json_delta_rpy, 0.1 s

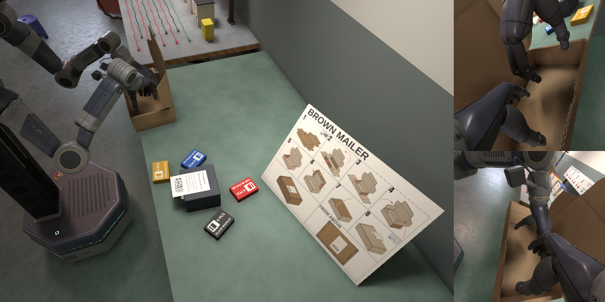R 485 -101 92, -4 0 -100, 39 92 -2, 72, tips 15 3 125, 21 90 126, 4 91 125, -12 91 122, -28 92 108. L 513 6 38, -1 -1 -100, -80 60 0, 94, tips 17 5 125, 21 -98 126, 2 -111 125, -12 -99 121, -27 -96 107. Base. Camera 517 -1040 838, 21 61 -77, 94 -33 0

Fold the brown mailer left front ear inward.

{"right": {"position": {"x": 5.5, "y": 2.2, "z": -18.6}, "rotation": {"roll": -0.4, "pitch": -0.6, "yaw": 0.7}}, "left": {"position": {"x": -6.0, "y": 10.7, "z": 12.3}, "rotation": {"roll": -2.1, "pitch": 0.7, "yaw": 3.1}, "grip": 0.67, "thumb": {"thumb_x": -0.5, "thumb_y": 1.8, "thumb_z": -0.4}, "middle": {"middle_x": 0.4, "middle_y": 1.3, "middle_z": -0.1}, "ring": {"ring_x": 0.0, "ring_y": 1.9, "ring_z": -0.3}, "little": {"little_x": -0.1, "little_y": 1.7, "little_z": 1.2}}}
